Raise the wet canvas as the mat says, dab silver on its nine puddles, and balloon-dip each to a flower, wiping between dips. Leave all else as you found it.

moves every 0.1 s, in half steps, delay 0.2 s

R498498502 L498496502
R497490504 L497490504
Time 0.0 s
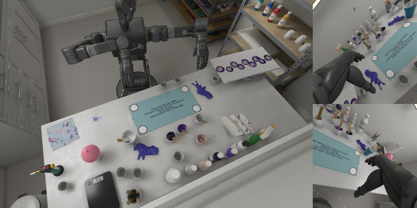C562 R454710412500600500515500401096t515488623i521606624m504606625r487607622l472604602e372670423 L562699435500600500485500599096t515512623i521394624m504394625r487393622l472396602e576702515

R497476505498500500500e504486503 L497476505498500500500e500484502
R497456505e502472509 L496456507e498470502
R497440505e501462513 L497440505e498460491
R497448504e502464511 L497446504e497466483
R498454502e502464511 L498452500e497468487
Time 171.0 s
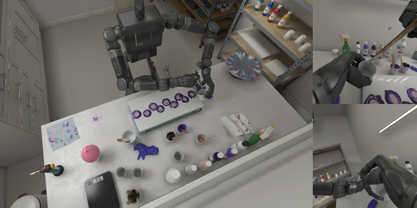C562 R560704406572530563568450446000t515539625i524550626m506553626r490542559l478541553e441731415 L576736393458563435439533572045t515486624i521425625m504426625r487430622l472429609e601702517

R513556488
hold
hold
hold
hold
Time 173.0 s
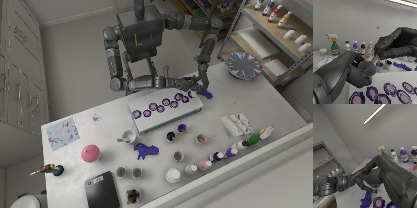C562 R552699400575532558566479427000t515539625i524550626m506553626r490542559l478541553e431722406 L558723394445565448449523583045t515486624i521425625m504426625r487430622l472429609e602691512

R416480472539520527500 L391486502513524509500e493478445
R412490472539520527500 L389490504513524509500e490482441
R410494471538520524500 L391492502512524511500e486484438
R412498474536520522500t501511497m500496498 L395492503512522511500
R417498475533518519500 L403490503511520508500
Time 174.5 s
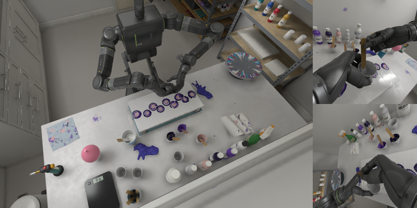C562 R518699385578527556534557425000t514538626i525551626m507554626r490542559l478541553e406712400 L514718396424563483479500598045t515486624i521425625m504426625r487430622l472429609e597683487

R500498502t500498499i500502500m500503499
Rt500495499i499507500m500506499r500500501l500500501
Rt500491500i500515501m500510500r500500503
Rt500491500i500513500m500510501r500500504l500500503
Rl501498504
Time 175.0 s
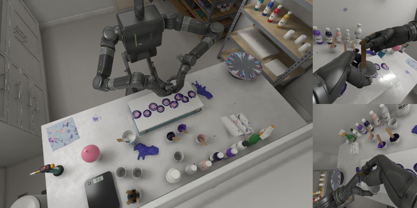C562 R518699386578527556534557425011t514533625i524558626m507560625r490542560l478541554e406712400 L514718396424563483479500598045t515486624i521425625m504426625r487430622l472429609e597683487

Rm500502500
Rt501500500r500500502l501499503
Rl500500502
hold
R498498502r500499501
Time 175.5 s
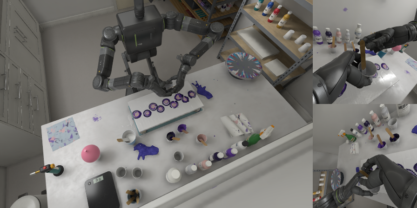C562 R518699386578527556534557425024t515527625i524566626m507566625r490542564l479539558e406712400 L514718396424563483479500598045t515486624i521425625m504426625r487430622l472429609e597683487

R491494496
R480492488r500499501e484490499
R462486476r500499501
R448482467498500500500t500498500i499501500m500502500
R432476464494500499500t500493500i499507500m500507500
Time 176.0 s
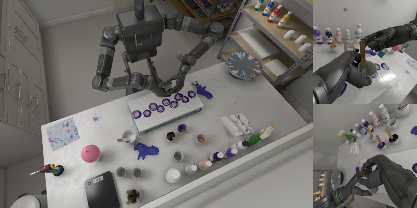C562 R516699384578527556534557425024t515527625i524566626m507566625r490541565l478539559e405711400 L514718396424563483479500598045t515486624i521425625m504426625r487430622l472429609e597683487

R420474463488500500500t500487500i500512500m500513500
R401474467477498501500t500484500i500516500m500516500
R385472472467498501500t500486500i500514500m500514500
R375470474459496500500
R372468476457496499500
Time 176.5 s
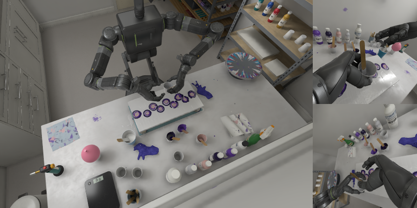C562 R495693375578534552535546418056t515511625i524583626m507583625r490540566l479539559e389707403 L514718396424563483479500598045t515486624i521425625m504426625r487430622l472429609e597683487

R370470475457496501500
R372470478457498501500
R376472478459498502500
R382472480461496500500e421474557
R405476485469496502500
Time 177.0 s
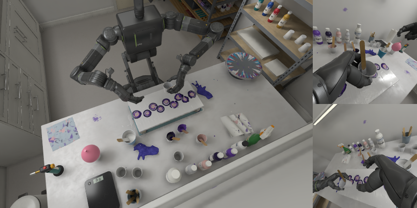C562 R464687368577551539536515408064t515507625i524586626m507586625r490540566l479539559e368703415 L514718396424563483479500598045t515486624i521425625m504426625r487430622l472429609e597683487

R435484491477498501500
R470490496
R490496500
hold
hold
